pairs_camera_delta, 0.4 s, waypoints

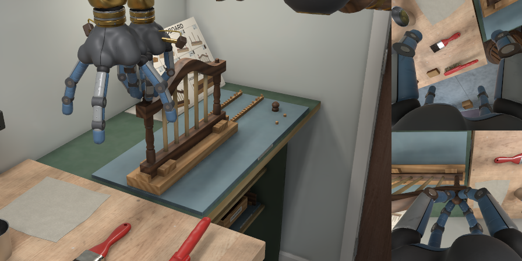R -123 -99 1315, 2 90 44, -97 12 -20, 19, tips 0 -19 178, 19 0 178, 1 20 178, -20 0 178. L -157 -40 1054, 2 90 44, 20 -44 88, 195, tips 0 110 179, 110 0 179, 0 -110 179, -110 0 179. Base. Camera 777, -1 -90 -44

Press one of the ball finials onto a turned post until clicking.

R: position x=+0 y=-6 z=-3 rotation rx=+0.0 ry=-0.1 rz=+0.2 grip=-15 thumb thumb_x=+0 thumb_y=+18 thumb_z=-11 index index_x=-27 index_y=+1 index_z=-17 middle middle_x=-1 middle_y=-27 middle_z=-17 ring ring_x=+27 ring_y=+0 ring_z=-17 | L: position x=+2 y=-1 z=-1 rotation rx=-0.1 ry=+0.0 rz=+0.0 | base forward=+0 left=+0 turn_left=+0.0
